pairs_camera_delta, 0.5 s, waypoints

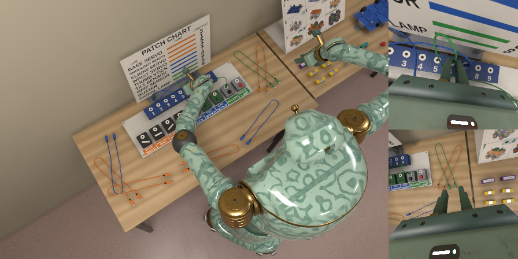R 463 -309 1368, -32 -5 94, 79 -56 24, 26. L -29 -215 1504, -32 -16 93, 84 -50 20, 11. Base. Camera 1412, 1 -36 -93

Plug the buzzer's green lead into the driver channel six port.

R: position x=+0 y=+0 z=+0 | L: position x=+1 y=+7 z=+15 grip=-11 | base forward=+0 left=+0 turn_left=+0.0
